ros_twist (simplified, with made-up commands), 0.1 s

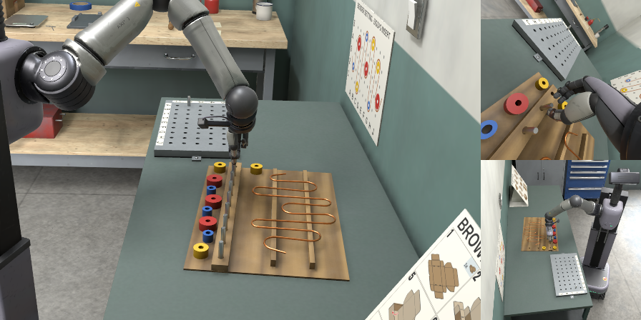R 307 -453 69, 0 0 -100, 95 33 0, 20, tips 13 23 105, 20 56 105, 5 56 106, -8 34 55. Base. Camera -938 -889 689, 86 29 -43, 34 -94 4

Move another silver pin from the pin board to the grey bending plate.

twist: {linear: {x: -0.003, y: 0.000, z: -0.059}, angular: {x: 0.00, y: 0.00, z: 0.00}}
gripper: {position: 0.011}
thumb: {thumb_x: 0.001, thumb_y: 0.022, thumb_z: 0.000}
index: {index_x: 0.000, index_y: -0.027, index_z: 0.001}
middle: {middle_x: 0.000, middle_y: -0.018, middle_z: 0.004}
ring: {ring_x: 0.000, ring_y: 0.000, ring_z: 0.000}
cmd_vel: {linear: {x: 0.000, y: 0.000}, angular: {z: 0.00}}
